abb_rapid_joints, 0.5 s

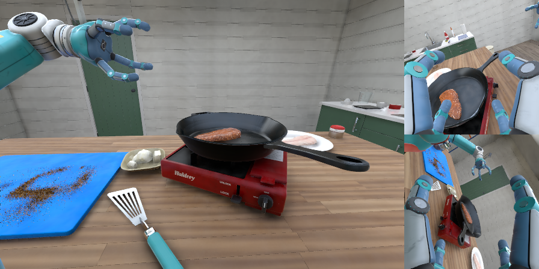R joints 13 45 -6 140 111 -53 37, 286 -112 1294, 3 100 -7, 95 -1 31, 126, tips 0 -73 123, 72 0 123, 0 72 123, -72 0 123. L joints -14 54 42 117 -52 68 -109, 347 414 1315, 59 -80 -13, -67 -57 47, 98, tips 0 56 123, 56 0 124, 0 -56 124, -56 0 124. Torso joints 634. Camera 146 61 1270, 71 62 -34, 66 -75 0
T_ROB_R: MoveAbsJ [12.9,44.7,-6.3,140.1,110.6,-53.2,37.2], vmax, fine, tool0;
T_ROB_R: g_MoveTo 126.1;
T_ROB_R: Set_thumb [0.0,-72.5,123.2];
T_ROB_R: Set_index [72.4,0.0,123.3];
T_ROB_R: Set_middle [0.0,72.4,123.3];
T_ROB_R: Set_ring [-72.3,0.0,123.3];
T_ROB_L: MoveAbsJ [-13.9,54.5,41.8,116.6,-51.8,67.8,-109.0], vmax, fine, tool0;
T_ROB_L: g_MoveTo 98.2;
T_ROB_L: Set_thumb [0.0,56.0,123.3];
T_ROB_L: Set_index [55.6,0.0,123.7];
T_ROB_L: Set_middle [0.0,-55.6,123.7];
T_ROB_L: Set_ring [-55.6,0.0,123.7];
Set_torso [634.3];

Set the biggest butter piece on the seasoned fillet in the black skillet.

T_ROB_R: MoveAbsJ [13.0,44.7,-6.3,140.1,110.6,-53.2,37.3], vmax, fine, tool0;
T_ROB_L: MoveAbsJ [-19.8,56.9,36.2,112.4,-63.0,56.3,-99.9], vmax, fine, tool0;
T_ROB_L: g_MoveTo 99.8;
T_ROB_L: Set_thumb [0.0,56.3,123.6];
T_ROB_L: Set_index [56.8,0.0,123.5];
T_ROB_L: Set_middle [0.0,-56.8,123.5];
T_ROB_L: Set_ring [-56.8,0.0,123.5];
